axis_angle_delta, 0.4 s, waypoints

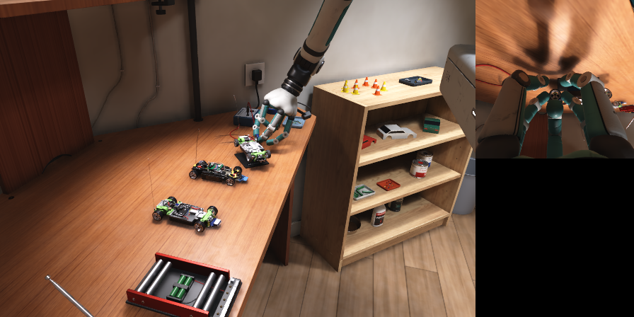R 541 -398 46, 43 34 -84, 18 88 45, 31, tips 0 -29 146, 27 -9 147, 11 17 149, 13 -17 93, -18 -4 148. Camera 295 548 475, 29 -84 -46, -95 -32 -1

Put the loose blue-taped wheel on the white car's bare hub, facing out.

position: 0.6 0.5 -0.5; rotation: -0.70 -0.54 -0.47 0.2; gripper: 2.7; thumb: 0.0 0.0 0.0; index: 0.0 0.0 0.0; middle: -0.4 -0.4 -0.2; ring: 0.0 0.1 0.0; little: 0.4 0.3 -0.2
